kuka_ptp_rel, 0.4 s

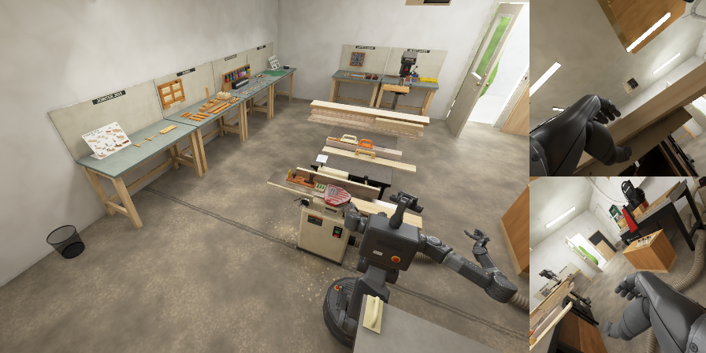R joints 86 125 -98 126 136 12 34, 377 -512 1021, 85 49 -19, 50 -87 0, 57, tips 15 11 125, 21 83 126, 4 83 126, -13 84 122, -27 86 109. L joints 70 9 -127 96 -47 -115 118, 483 -4 826, 97 -2 -25, -25 1 -97, 57, tips 15 -11 124, 21 -83 125, 4 -83 125, -13 -84 121, -27 -85 109. Torso joints 230. Base. Camera -1190 257 2289, 72 35 -59, 44 -90 -1

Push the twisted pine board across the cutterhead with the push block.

R: PTP_REL {A1 -0.08, A2 0.01, A3 0.13, A4 0.01, A5 0.07, A6 -0.01, A7 0.01}
R: GRIP(57.8)
L: PTP_REL {A1 -1.59, A2 9.45, A3 9.86, A4 16.18, A5 -1.32, A6 6.35, A7 -11.92}
L: GRIP(57.5)
